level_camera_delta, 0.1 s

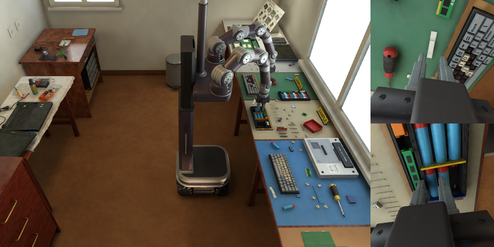R 564 1398 1754, 0 100 0, -100 0 -3, 24. L 661 1339 2065, -1 100 0, -99 -1 -15, 24. Base. Camera 1435, 0 66 75, 100 0 0

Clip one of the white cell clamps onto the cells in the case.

R500491500 L501507501500499500500 B500500500
